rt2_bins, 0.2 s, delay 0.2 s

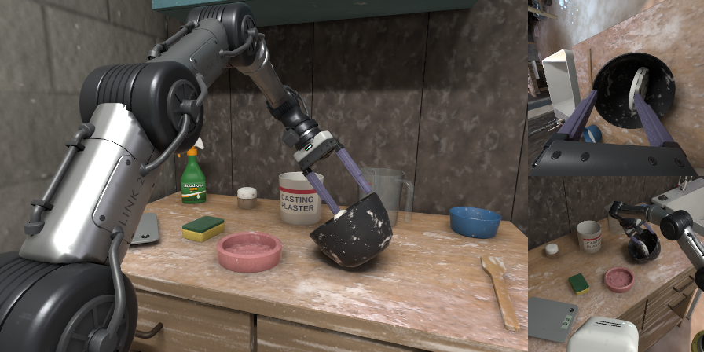R 528 -146 987, -15 -63 -77, 17 75 -64, 68. Camera -139 -206 1161, 92 33 -20, 34 -94 0

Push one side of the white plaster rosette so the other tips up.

0 128 130 126 141 126 128 38
